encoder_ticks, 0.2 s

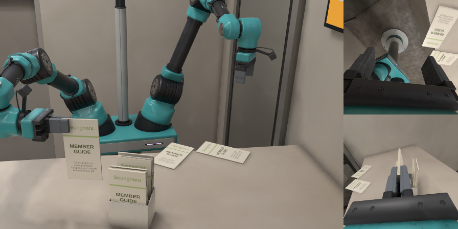R joints 9 47 42 72 79 86, 812 -255 283, 34 94 2, 94 -34 3, 4. L joints 2 -1 108 -21 75 53, 420 433 259, -2 1 -100, 75 -66 -2, 94. Camera 1820 -218 733, -89 23 -39, 24 97 2
2151,2583,2529,2864,2947,3021,4,2073,2035,3276,1806,2896,2647,94

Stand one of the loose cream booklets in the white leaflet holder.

2168,2612,2521,2936,2927,3020,0,2073,2035,3276,1807,2896,2647,94
